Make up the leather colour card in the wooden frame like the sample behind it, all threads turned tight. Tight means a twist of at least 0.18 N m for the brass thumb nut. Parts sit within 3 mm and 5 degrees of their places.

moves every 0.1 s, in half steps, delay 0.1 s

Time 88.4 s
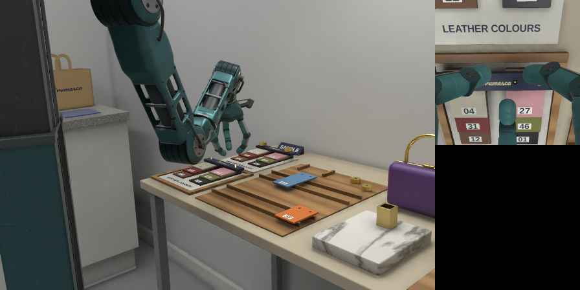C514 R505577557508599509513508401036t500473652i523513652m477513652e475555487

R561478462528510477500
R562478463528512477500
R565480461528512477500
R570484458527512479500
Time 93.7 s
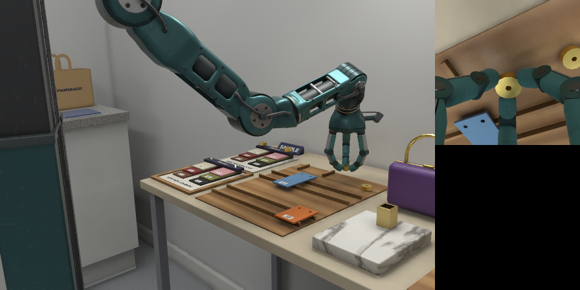C514 R576581522501600500474501404020t500482652i516509652m485509652e513537478

R394490539498480501500
R394492539498482501500
R394494539499482503500
R393498538501482502500
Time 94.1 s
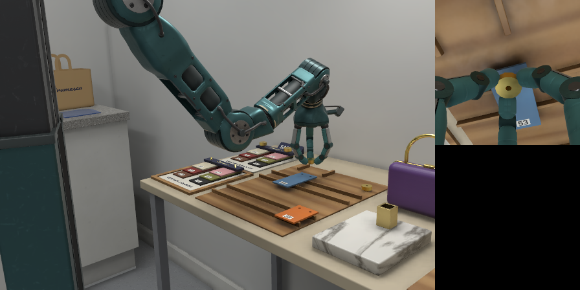C514 R554579530501600500487500401020t500482652i516509652m485509652e501546480

R394500539501482502500
R394502539499482503500
R396504538498482501500
R394506539500482500500
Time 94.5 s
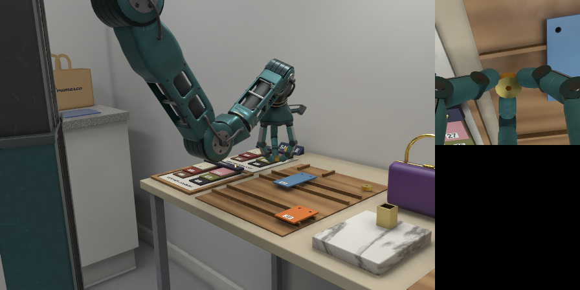C514 R531579538500600500500500400020t500482652i516509652m485509652e490552482

R397506537501482502500
R405506534501484502500
R425506528501488502500
R448506520500492500500
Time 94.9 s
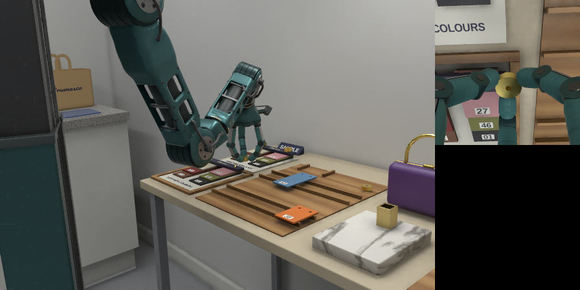C514 R511580546500600500512500401020t500482652i516509652m485509652e479555482

R475502509500496500500
R492500503499498503500
hold
hold
